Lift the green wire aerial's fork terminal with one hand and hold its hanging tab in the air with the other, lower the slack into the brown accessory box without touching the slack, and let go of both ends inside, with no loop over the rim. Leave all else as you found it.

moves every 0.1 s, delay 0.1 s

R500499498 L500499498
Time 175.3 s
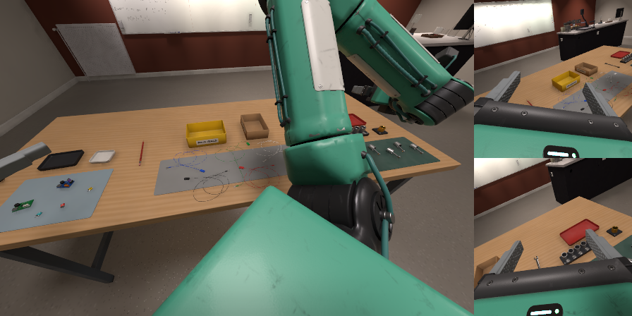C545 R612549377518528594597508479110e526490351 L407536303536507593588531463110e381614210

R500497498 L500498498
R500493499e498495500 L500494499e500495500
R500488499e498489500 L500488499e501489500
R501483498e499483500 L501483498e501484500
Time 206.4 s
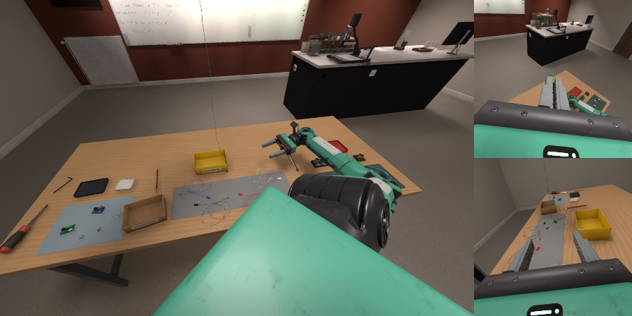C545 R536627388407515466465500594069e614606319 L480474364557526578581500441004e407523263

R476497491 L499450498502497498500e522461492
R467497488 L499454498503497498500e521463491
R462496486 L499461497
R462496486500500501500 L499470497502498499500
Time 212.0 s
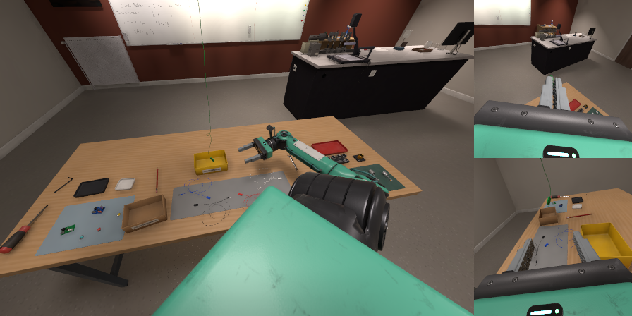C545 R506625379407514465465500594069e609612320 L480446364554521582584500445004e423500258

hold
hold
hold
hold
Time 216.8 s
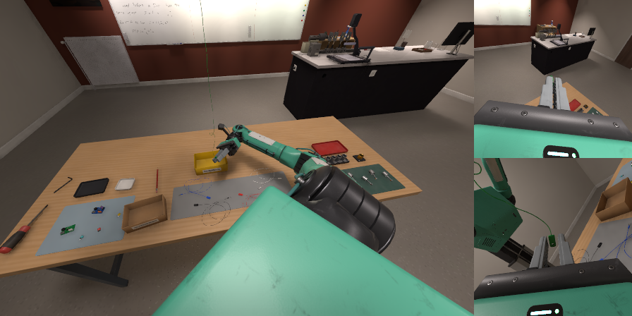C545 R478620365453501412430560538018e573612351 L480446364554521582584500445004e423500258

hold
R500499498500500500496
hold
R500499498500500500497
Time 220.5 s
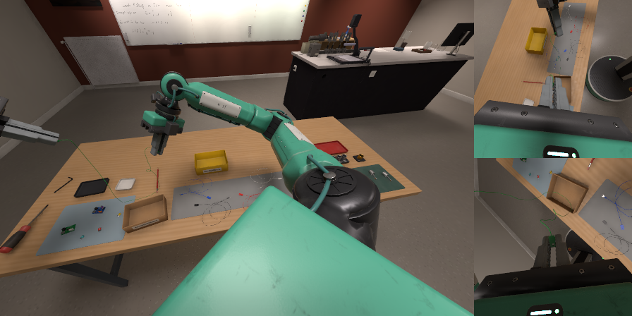C545 R435587339461584462548554570010e540582372 L393558322555574537527526407004e366565222

R499530498501500499500 L500533498
R498528498 L500532498499500501500
R496527497501501499500 L500532498
R495525495500502499500 L500533497
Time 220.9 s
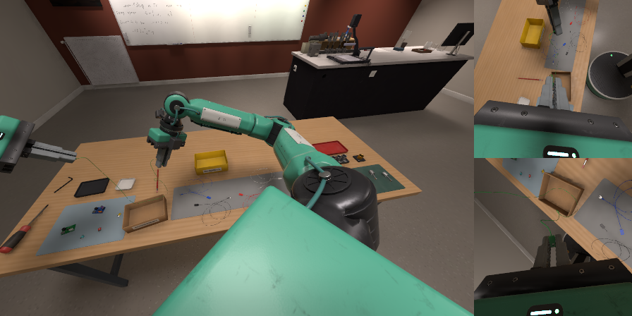C545 R435600339462584463548553570010e542587371 L393571322555576536527525407004e366573219

R494522494500502499500 L500533497499499501500
R493520494500502498500 L500532497
R492519493500503498500 L500532496
R491518492500503499500 L499533496499499500500
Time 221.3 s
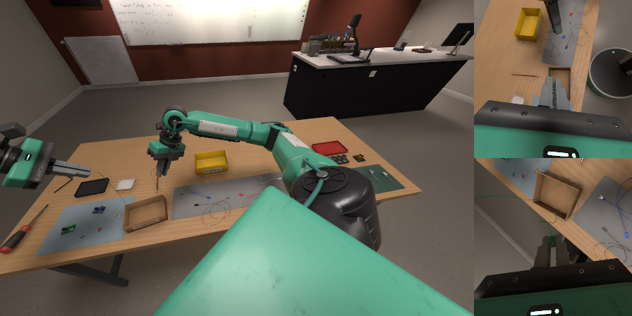C545 R432610337463585464551552568010e541591369 L393586321553577536527525407004e367581216

R490517492500502499500 L499533496
R491518493500502498500 L500533497
R490518493499503498500 L500532497499499501500
R490517493499503499500 L500532497
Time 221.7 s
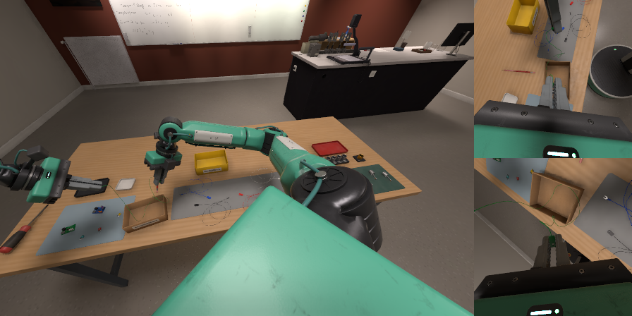C545 R427620334464586465556550566010e537595368 L393603320553577535528523407004e368588212

R491517492500503499500 L500533496
R491518492500503498500 L499533496499499501500e506518497
R491518493500503499500 L499532496
R491517493499503499500 L500532497
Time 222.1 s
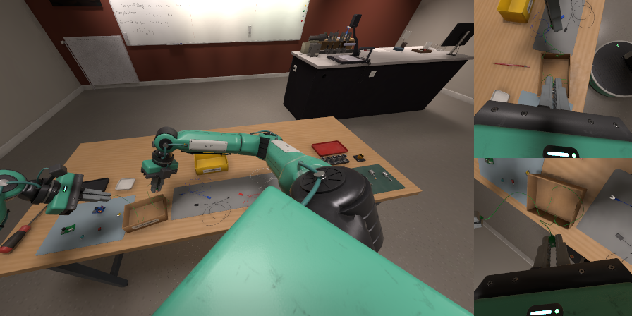C545 R423628331464587466560550563010e533599366 L392618319552578535529522407004e370595209

R491517493499502499500 L500532497499499500500
R491517493500502499500 L500532497
R491516493500503498500 L500530497
R492515494 L500527497500499501500
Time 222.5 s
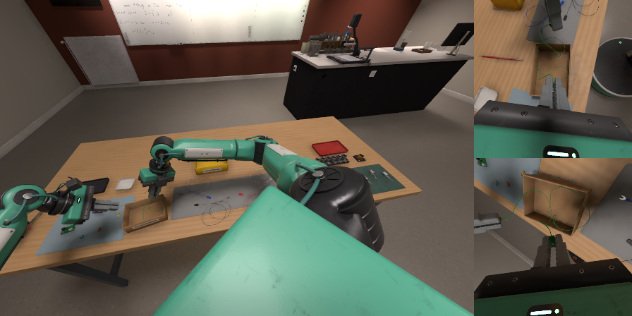C545 R419635329464587466563549560010e529603363 L392631319552579534530521407004e372601207

R495510495500502500500 L500520497499499501500
R498505497 L500511498
R499502498 L501504499
hold
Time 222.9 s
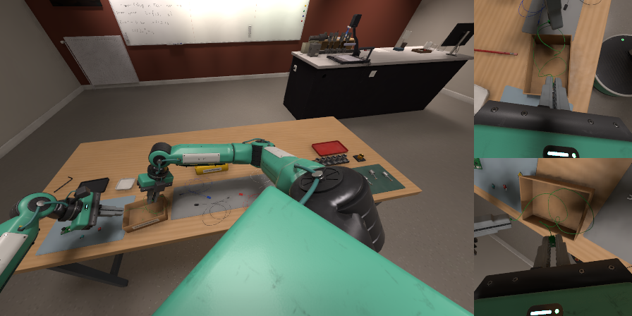C545 R416640327464587467565549558010e527605362 L392640318551579534530520407004e374604206

R501499499500500499500
R501499499
hold
hold
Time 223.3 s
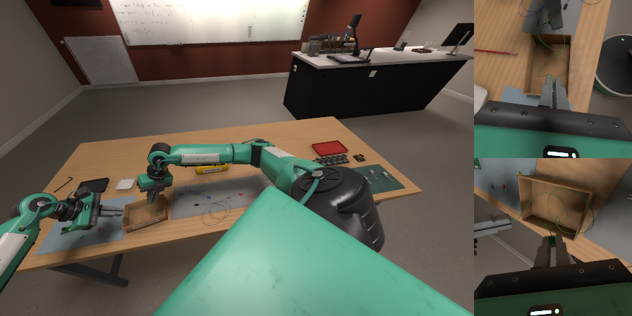C545 R416640327465588467566548558010e526605361 L392640318551579534530520407004e374605206

hold
L501499500
R501499500 L501499501
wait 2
R501499499
hold
R499501499 L501500499
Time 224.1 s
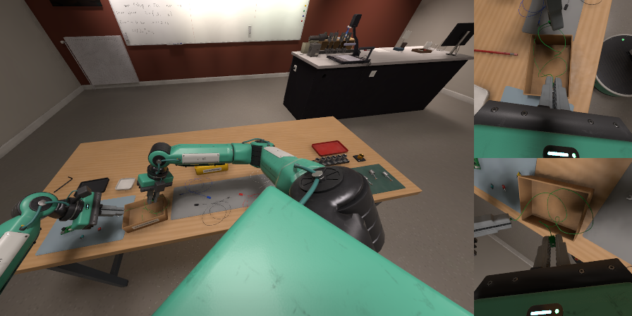C545 R416640327465588467566548558010e527605362 L392640318551579534530520407004e374604207

R496504499 L502503499
R491508498499500500500 L503508499500499501500
R485512498498501500500 L505513499499499502500
R482517498 L506516500499499503500
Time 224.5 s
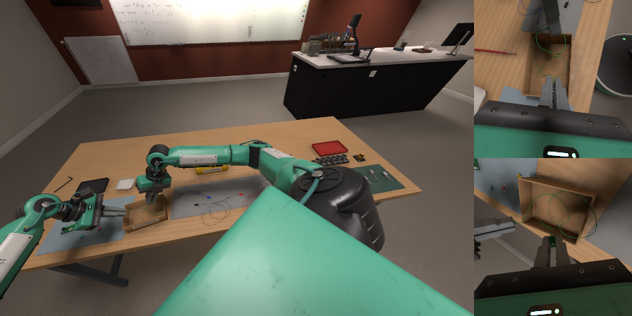C545 R413643327465587466566549557010e524606361 L392643318550580534531520407004e374605207

R482520499499501500500 L505518502500498503500
R486521500498501500500 L504519503500498502500
R491521501 L503518504499499502500
R496519502 L501517505499499502500
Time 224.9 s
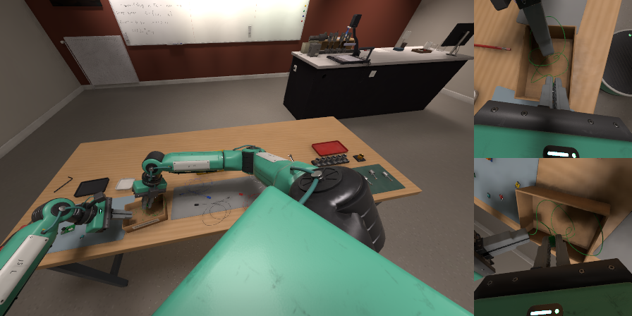C545 R406652327465586464567550555010e518610357 L395652320546582534532520408004e376608207

R499517503 L500515505
R500514501499501500500 L500511504
R500509500 L500507502500499501500
R500504500 L500504500
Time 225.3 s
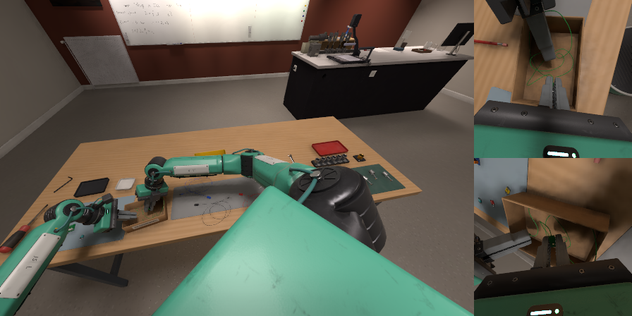C545 R405660328465586463567550554010e518613355 L394658322545583534533520408004e378610210

hold
hold
hold
R499497499500501500500 L499497499
R497495499499503499500 L497494498
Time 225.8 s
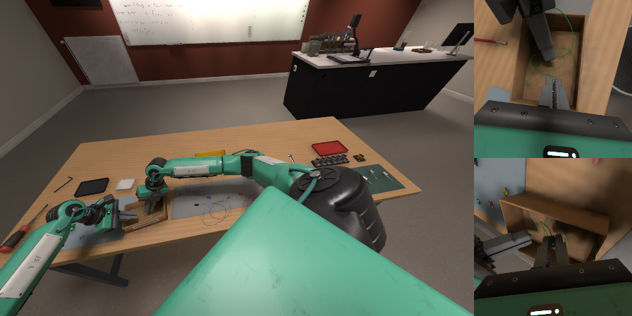C545 R405661328465586463567551554010e518613354 L394659322544583534533520408004e379610210

R494491498498506498500 L494491496
R492489497497508497500 L493489495
R492488497496508496500 L492488495
R492487498496508496500 L492488495
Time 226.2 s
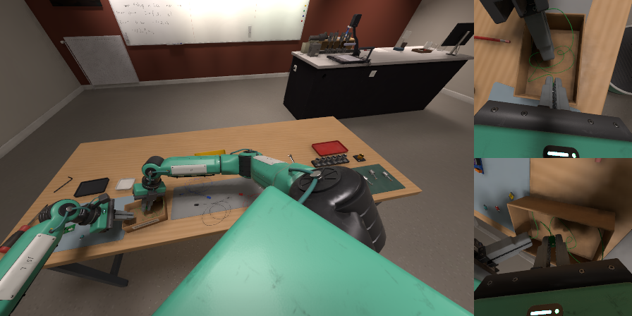C545 R402658328464586463572550548010e515612354 L392656321544583534533520408004e377608209

R491487498497509497500 L492487495
R491488498497509497500 L492487495
R492488497497508497500 L493488495
R493489497497507497500 L494490496
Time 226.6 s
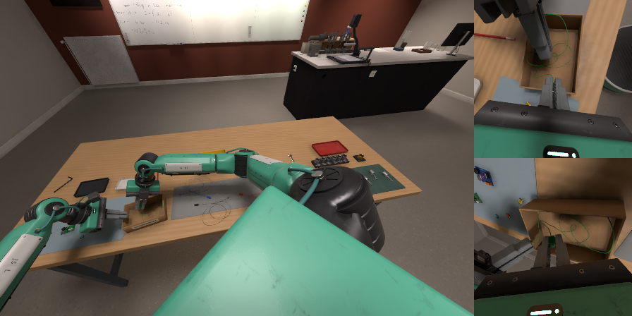C545 R398653327465586463580548535010e511611354 L388651319544583534533520408004e375606207

R495492498498505498500 L496493497
R497495499499503499500 L497495498
hold
hold
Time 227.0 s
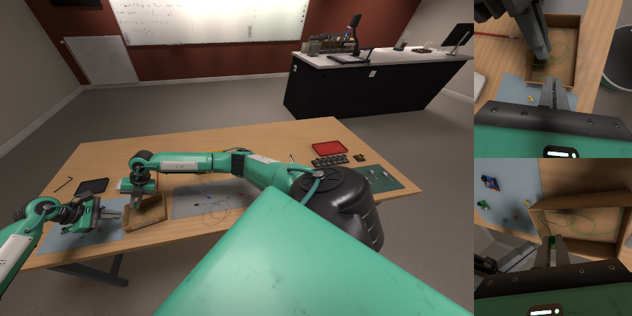C545 R395649326465586463585546526010e508610353 L386648318544583534533520408004e374604206

hold
R503501500500501499500 L503501500
R506503500499502499500 L505503500
R509507501498503499500 L507507502
R511509502498504499500 L510509503
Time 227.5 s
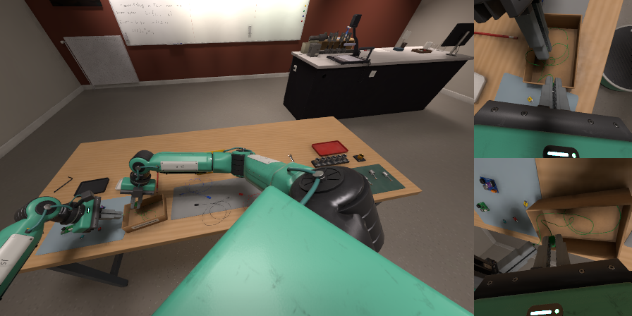C545 R396650326465586463586545524010e509610353 L386648318544583534533520408004e374605206

R512510502498504498500 L511510504
R512511502498504498500 L511510504
R512511502499504498500 L510511504
R512510502499504498500 L510510503
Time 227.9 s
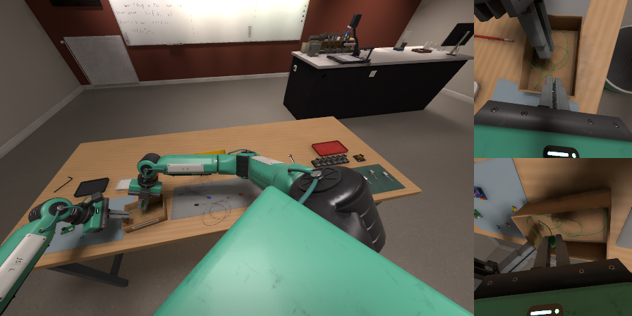C545 R401655327465586463588543517010e514613353 L390653320544583534533520408004e376607208

R511509501498504498500 L510509503
R510508501498504498500 L509509503
R508506501499503499500 L507506502
R505504500 L504503500
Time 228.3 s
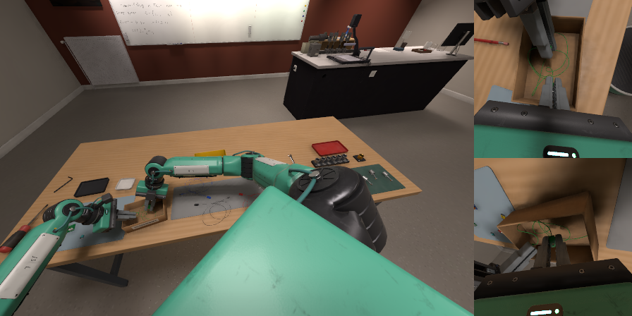C545 R406659329465586463591541510010e518615354 L394658322544583534533520408004e378609210

hold
hold
L500499499
hold
R501499500500500500508 L501499500500500500512
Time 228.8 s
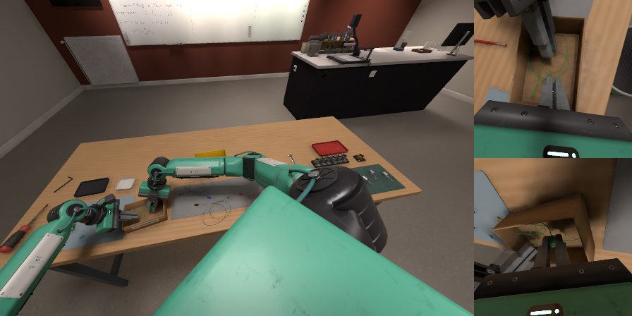C545 R407661329465586463591541509010e520615354 L395659322544583534533520408004e379610210

hold
hold
hold
hold
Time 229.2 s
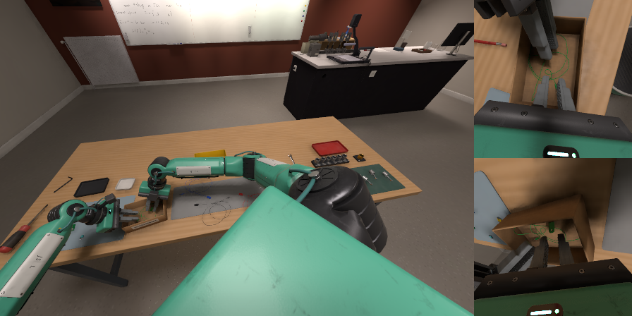C545 R407661329465586463591541509018e520615353 L395659323544583534533520408016e379610210

hold
R500498499
R501493500 L500497499
R502487500 L500494498
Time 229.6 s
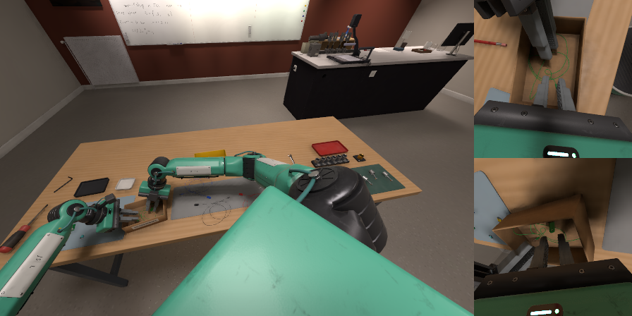C545 R407661329465586463591541509018e520615354 L395659323544583534533520408016e379610210

R503479501 L499491498
R504473502 L499488498
R504472504502497501500 L499487498
R503474504504493503500 L499487498
